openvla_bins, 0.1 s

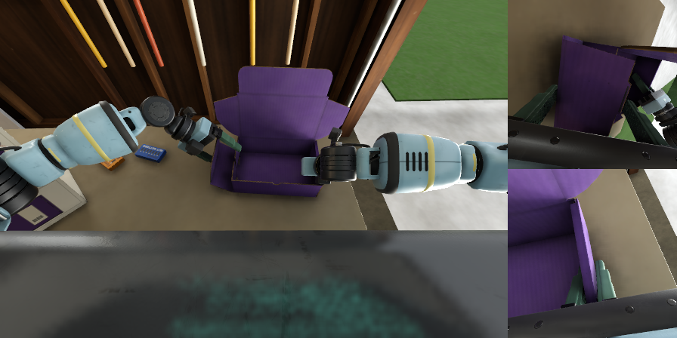R 191 -1 620, 7 5 100, 100 2 -7, 12. L -86 -44 586, 69 44 57, 72 -33 -61, 98. Base. Head 0 56. Camera 1400, 0 -56 -83

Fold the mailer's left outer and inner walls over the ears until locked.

128 128 128 128 128 128 27 138 125 123 128 129 127 227 128 128 128 128 128
